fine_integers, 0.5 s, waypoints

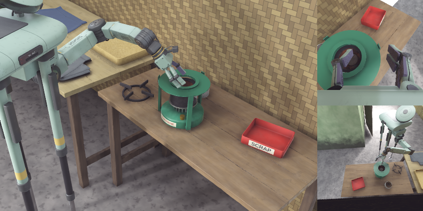R 482 -567 1020, 20 -66 -73, -96 -29 0, 90. Base. Camera -887 -1108 1901, 74 35 -58, 44 -90 2
48216,-56712,101983,20596,-15360,8241,8994,0,0,0

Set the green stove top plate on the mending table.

48051,-57150,96710,20370,-15509,8178,8994,0,17,1
